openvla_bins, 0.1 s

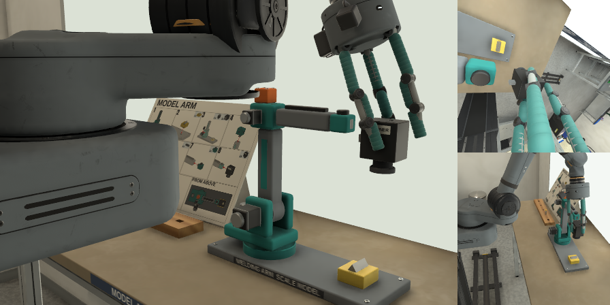R 236 -25 694, 28 96 -8, 93 -25 28, 50. Base. Camera 373, -1 -98 -19

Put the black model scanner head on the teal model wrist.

125 125 135 128 128 128 93 128 128 128
